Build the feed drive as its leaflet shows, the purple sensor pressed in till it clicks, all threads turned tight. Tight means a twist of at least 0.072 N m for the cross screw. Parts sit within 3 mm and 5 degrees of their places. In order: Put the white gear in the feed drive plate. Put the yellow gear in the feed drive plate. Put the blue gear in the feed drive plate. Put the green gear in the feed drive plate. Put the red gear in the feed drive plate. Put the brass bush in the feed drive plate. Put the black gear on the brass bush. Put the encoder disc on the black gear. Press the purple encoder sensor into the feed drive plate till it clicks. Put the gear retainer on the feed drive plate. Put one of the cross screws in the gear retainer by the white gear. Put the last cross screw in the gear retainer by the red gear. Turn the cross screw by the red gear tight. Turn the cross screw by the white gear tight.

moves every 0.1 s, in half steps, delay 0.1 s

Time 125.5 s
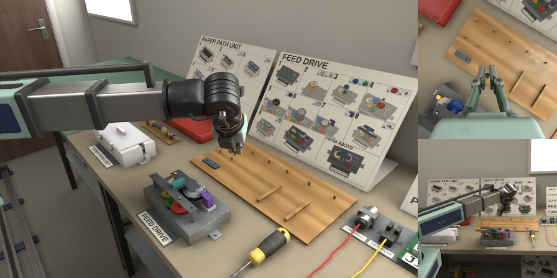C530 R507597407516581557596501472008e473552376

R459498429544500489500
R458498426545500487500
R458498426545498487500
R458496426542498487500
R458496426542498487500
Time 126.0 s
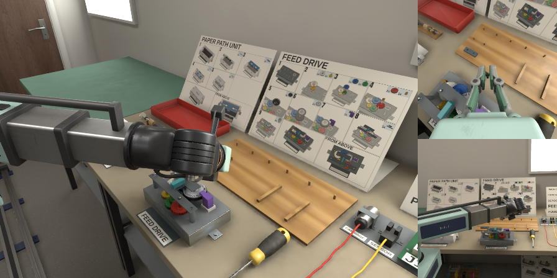C530 R498596392522557579596501472008e461563353

R458496426542498487500
R458496426544498489500
R458496426544498489500
R458496426544500489500
R459496429542500487500
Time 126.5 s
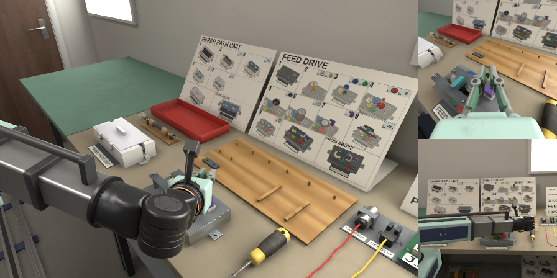C530 R489595376525527593596500474008e452576333

R461500433539500488500
R469510445533498491500
R480520462523498494500
R489532481
R496536492
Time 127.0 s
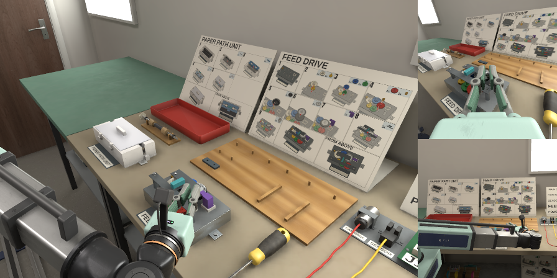C530 R482596363526500597597500474008e446590320

R499528497
hold
hold
hold
hold
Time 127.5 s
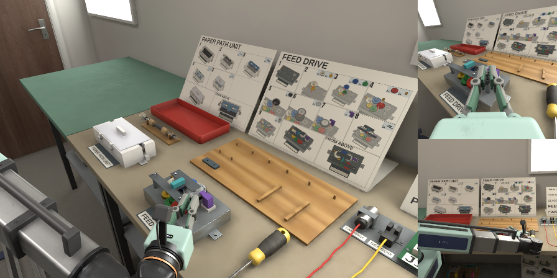C530 R481601362526498597597500474008e446595319

R498504499499500502500
R498506499499500504500
R498508499
R498508499
R500508500499500502500
R500508500
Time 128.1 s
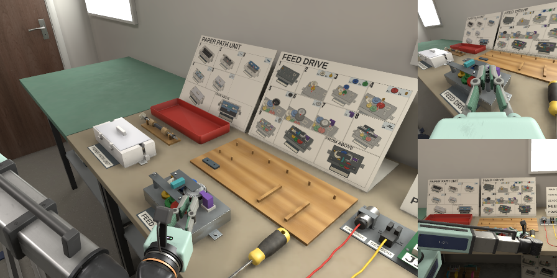C530 R481602362526498597597502474008e446596319

hold
hold
hold
R500500500500500500510
hold
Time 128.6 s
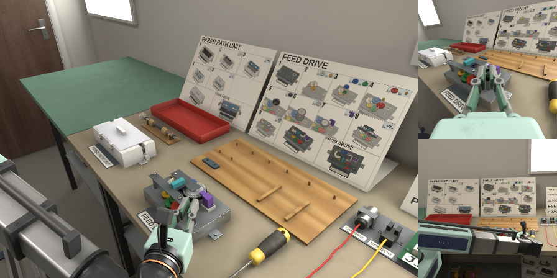C530 R481603362526499597597502474008e446596319

hold
hold
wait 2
R500472500
R500450500496500495500
R501448503481498470500
